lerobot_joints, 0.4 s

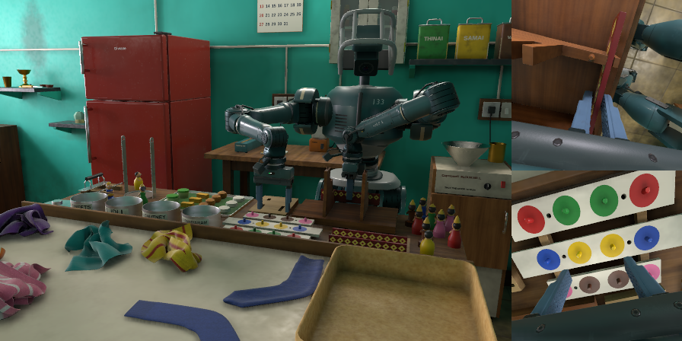R joints 87 36 -91 82 -92 86 -133, 532 -194 80, 0 0 -100, -1 -100 0, 76. L joints 106 7 -113 125 90 -64 24, 260 -3 59, 1 0 -100, -100 1 -1, 15. Torso joints 328. Base. Camera 1738 170 475, -92 -32 -22, -33 94 1
{"right_j1.pos": 86.7, "right_j2.pos": 36.4, "right_j3.pos": -91.3, "right_j4.pos": 82.5, "right_j5.pos": -92.1, "right_j6.pos": 86.5, "right_j7.pos": -133.3, "right_grip.pos": 69, "left_j1.pos": 105.5, "left_j2.pos": 7.5, "left_j3.pos": -113.2, "left_j4.pos": 125.2, "left_j5.pos": 90.5, "left_j6.pos": -64.2, "left_j7.pos": 24.2, "left_grip.pos": 13, "t1.pos": 327.8, "forward.pos": 0.0, "left.pos": 0.0, "turn_left.pos": 0.0}

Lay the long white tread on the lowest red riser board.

{"right_j1.pos": 86.2, "right_j2.pos": 35.6, "right_j3.pos": -91.4, "right_j4.pos": 80.7, "right_j5.pos": -92.3, "right_j6.pos": 86.0, "right_j7.pos": -134.3, "right_grip.pos": 69, "left_j1.pos": 106.3, "left_j2.pos": 8.1, "left_j3.pos": -112.2, "left_j4.pos": 125.4, "left_j5.pos": 91.8, "left_j6.pos": -64.8, "left_j7.pos": 23.5, "left_grip.pos": 24, "t1.pos": 327.9, "forward.pos": -0.1, "left.pos": -0.2, "turn_left.pos": 0.0}
